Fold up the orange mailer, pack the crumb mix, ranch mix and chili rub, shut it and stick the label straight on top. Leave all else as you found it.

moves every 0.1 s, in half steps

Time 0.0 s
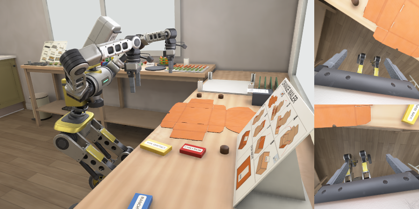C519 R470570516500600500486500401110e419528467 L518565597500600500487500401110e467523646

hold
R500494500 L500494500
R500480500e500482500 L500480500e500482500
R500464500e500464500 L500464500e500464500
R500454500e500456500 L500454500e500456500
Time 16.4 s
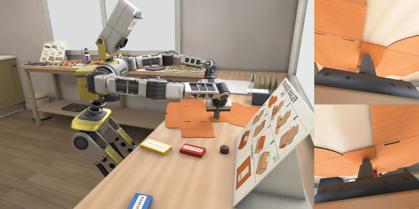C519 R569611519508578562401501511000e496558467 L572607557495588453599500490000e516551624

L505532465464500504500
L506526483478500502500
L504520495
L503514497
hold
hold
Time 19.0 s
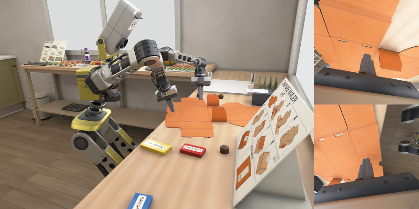C519 R514608537532594507406531511000e489521471 L558604563496592460600500490000e511544638

R424512559486504486500 L480510411493500502500
R424512559486504486500e521484630 L492508409493500502500e520504441
R457532546489502489500e519504612 L498504409491500501540e518504436
R512564524e523536562 L498504409491500501540
R536566505500502500500 L500516416494500500540
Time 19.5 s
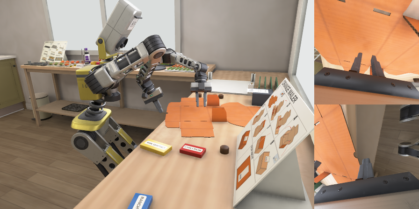C519 R502616550542591496410542509000e496521499 L555606539495588454600500490040e516546622

R522532500 L500534432494500500520
L499544457494500500500
R500500500 L501542481
R506486500 L501530496
R515462499
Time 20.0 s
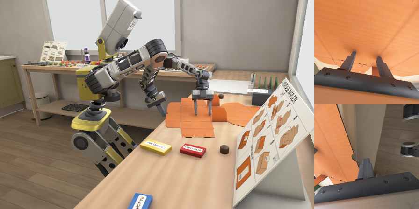C519 R505619550542591496410543509000e497523499 L555612528495586450600500490060e517552614

R527442497
R538434495
R554438493
R568450490
R575468488
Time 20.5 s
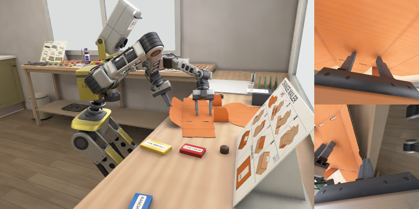C519 R514603550541591496409541509000e492516490 L556612528496586449600500491059e517552614

R573488489
R565502493
R560512493e508514501
R557524492
R548536493
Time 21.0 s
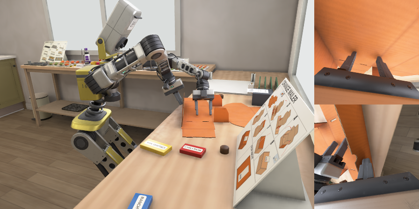C519 R530603548542591496410542509000e494519488 L556612528496586449600499491059e517552614

R534538494
R520530497
R498510499
R471482502
R452470503
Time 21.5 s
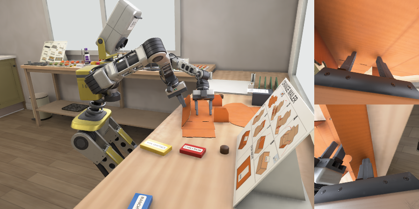C519 R532605547542591496410542509000e495521488 L556612528496586449600500491059e517552614

R443474504
R449486493508500501500
R466498472520502503500
R481504454529504507500e474510405
R484506451533506508500e468518394
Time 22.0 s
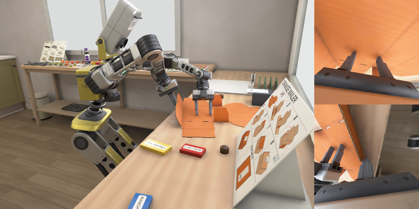C519 R520602542540591507409539516000e489518475 L556612528496586449600500491059e517552614

R484504451534506507510
R484504451534504507500
R486504452534504507500
R486506452532504506500
R486506452532504506500
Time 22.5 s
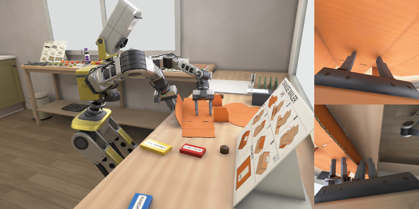C519 R516603529536586535408526531010e475529446 L556612528496586449600500491059e517552614

R486506452534506507500
R486506452534506507500e411566430
R489510451532504506500e408568439
R491514451532504506500e412558456
R493518452533504508500
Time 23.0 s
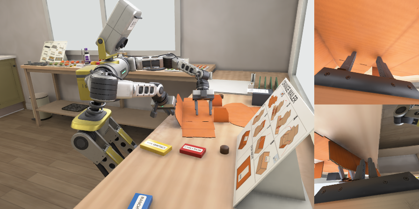C519 R512605516534573559409509541010e451546429 L556612528496586449600500491059e517552614

R493522446528504506500
R492526433518502503500
R492522443511500500500
R495512474
R500504496
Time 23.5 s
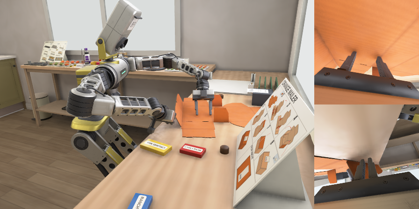C519 R510610503534564569410500544010e435554425 L556612528496586449600500491059e517552614

hold
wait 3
R503502499
hold
R502502501499500502500
hold
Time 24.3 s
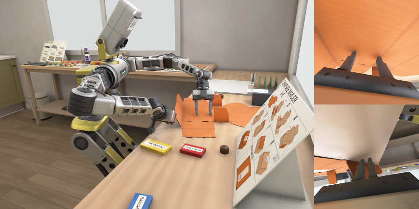C519 R510610503533564569410500543010e435554425 L556612528496586449600500491059e517552614

hold
R537504497497508501500
R569508499492516503506
R568506507490514505500
R553502514489510506528e565468516
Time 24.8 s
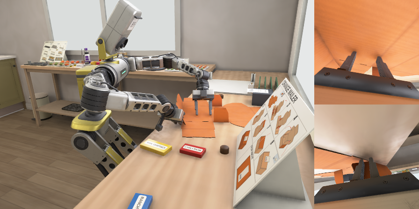C519 R521611504537569562414500551030e446551427 L556612528496586449600500491060e517552614

R539498528489500506500
R532494540489490506522
R523490547489480506500
R517484550492474503500
R504480551495470502500
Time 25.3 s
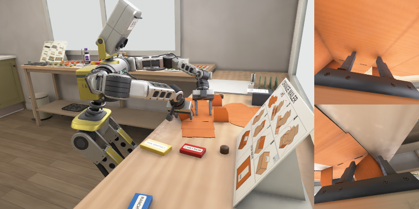C519 R528608515524577560407500537066e464545434 L556612528496586449600500491060e517552614

R496480550497466501480
R492484548500470500500
R492490542502480501460
R498496527502490501468
R505500510502498501483
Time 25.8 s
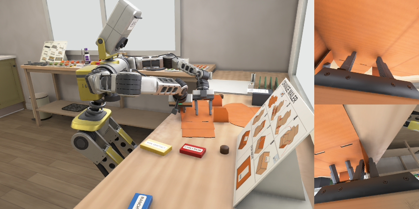C519 R527605525512577563402500519010e472545439 L555612528496586449600500491060e517552614

R504502501500500500500
R497500501 L494520504502500501500
L498486516497498501500
L500450534494492500500
L497424552488490498500
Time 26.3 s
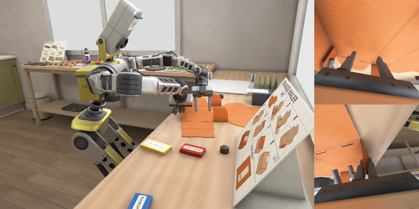C519 R527605525512577563402500519009e472544440 L555605533498584446600499495060e517550620

L486430565487490499460
L478446575489490500460
R500502500 L471454581489490500460e458476599
L470456585487490499482
L466460583487490499500
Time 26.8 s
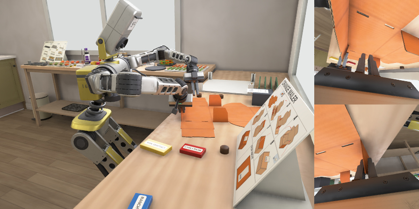C519 R527605525512577563402500519009e472545440 L548591555504577437600498505010e507543646

L455470577487490499500
L441484571489490500500
L429496563489490500500
L423506556489490502500
L420512553489490502500
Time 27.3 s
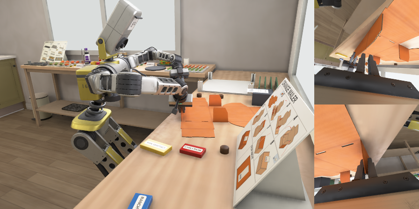C519 R527605525512577563402500519009e472545440 L530588573512569429599499515010e486547670

L424520552489490500500
L449546545490492498500
L477574532492494499500
L498590523
L506588517
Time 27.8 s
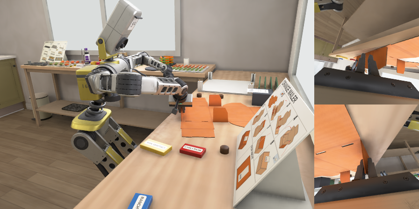C519 R527605525512577563402500519009e472545440 L521605582516564425598500521010e469555680

L506556511
L503520503
hold
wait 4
R498500499
hold
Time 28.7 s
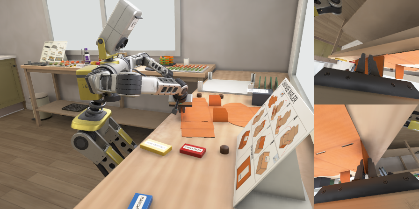C519 R527605525512577563402500519009e472545439 L522610583516564425598500521010e470556679

hold
hold
L527504497504496501500e524492492
L553508495507490503506e545488483
Re500500500 L554506487509490504500e552484475
L543502476512492502530
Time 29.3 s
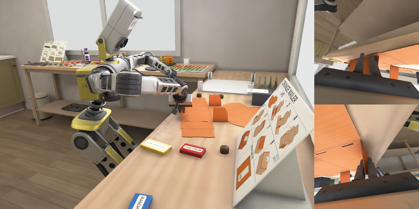C519 R527605525512577563402500519009e472544439 L530611582519568429597500526015e478554676

L531496463514500503500
L520494454514510503522
L507486447512518502500
L501480447508524501500
L491478450504532500500
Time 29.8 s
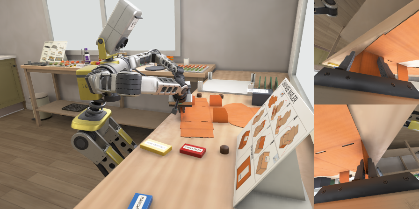C519 R527605525512577563402500519009e472544439 L535608569510576436599500515066e493549664

R499500502 L481480454502534501480
L478484457500528500500
L481490461498522499462
L490494475
L497498490500504500484
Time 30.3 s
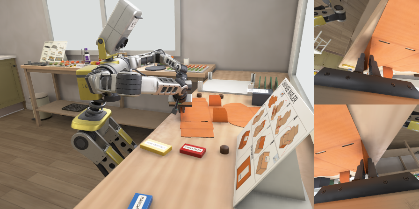C519 R526605525512577563402500518009e472544439 L531605559495577436600500492014e500549657

hold
R500500500500500500521
R500498500
R500490496
R499458474
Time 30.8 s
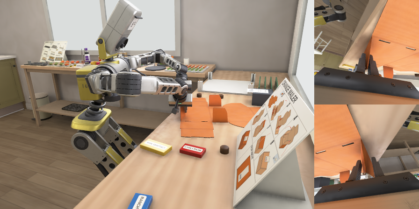C519 R526604525512577563402500518030e472544439 L531604559495577436600500492008e501549657

R501430451e461480479
R515430433507500498500e459490478
R536448424511498498500 L497500501501498498500
R557474423513496499500 L488502498499496487500e490484509
R571498433513496499540 L478502496497496473500
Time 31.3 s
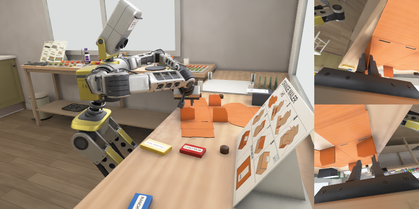C519 R534589507512572568402500517030e464544434 L530605558500576435600495493008e499548658

R580526458514496497540 L472502494498496467500
R588546482514498497540 L471502491498496467500
R591556498516498498540 L473504492498498471500
R590556505514498497500 L479502492498500478537
R579552507511498498500 L498498495499500487500
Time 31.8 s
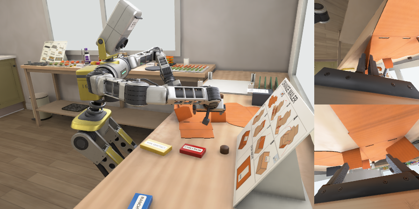C519 R554599501511562578401500514110e481556445 L523605557522572434595468497008e496546661

R568546507510498497500 L514494497
R556540504510500497500 L522492498500500500540
R533522504 L527486497500500500540
L529476498500500500521e503478493
R503500499 L513460499e496472499
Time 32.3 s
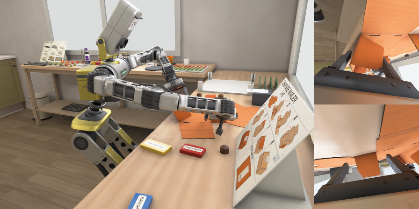C519 R568608503511556582401500513110e492564459 L529601556525571434594465498096e497543660

L496446500e487472506
L482436502e483476511
L488438498503500503474e491474501
L530466477514500509500e527466457
L573500455525498518460e562468410
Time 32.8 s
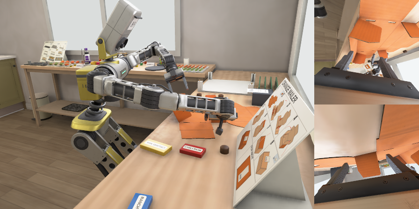C519 R569608503511556582401500513110e492564459 L527587555524573435594467497076e497535657

L582530443530498522474
L566552444530498522500
L544576453531498520500
L524592466531498520500
L511588483531498520500
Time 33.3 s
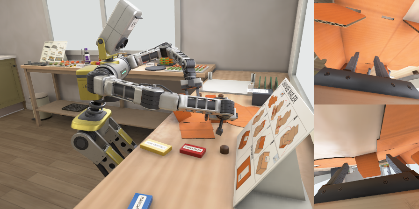C519 R569608502511556582401500513110e492564459 L545603541506592462599490492044e513537627

L502572494528498517500
L500552500515498510500
L500534500
L501522503
L501522503502500501500
